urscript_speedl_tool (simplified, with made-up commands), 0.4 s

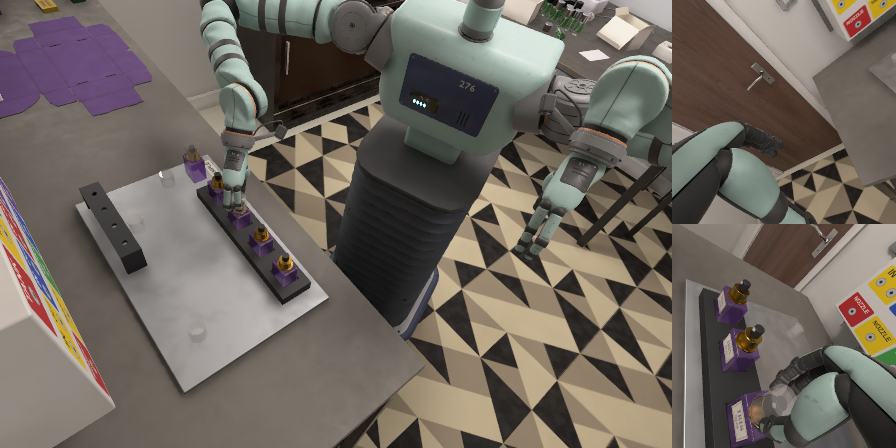R -110 684 593, 2 100 -2, -18 -2 -98, 23, tips 11 20 104, 21 55 105, 4 55 104. L 338 429 373, 0 100 0, 50 0 87, 81, tips 13 10 103, 18 -89 104, 3 -90 105. Base. Camera 784, 11 77 63, 99 -14 0

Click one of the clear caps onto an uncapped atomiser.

right: speedl(in_tool([0.000, -0.002, 0.025, 0.01, 0.01, 0.00]), a=5)
right: rq_move(232)
right: set_thumb([0.001, 0.002, -0.003])
right: set_index([-0.001, -0.004, 0.000])
right: set_middle([0.000, -0.003, -0.001])
left: speedl(in_tool([-0.001, 0.001, 0.000, 0.00, 0.00, 0.00]), a=5)
left: rq_move(0)
left: set_thumb([0.000, 0.000, 0.000])
left: set_index([0.000, 0.000, 0.000])
left: set_middle([0.000, 0.000, 0.000])
set_base([0.000, 0.000, 0.000])
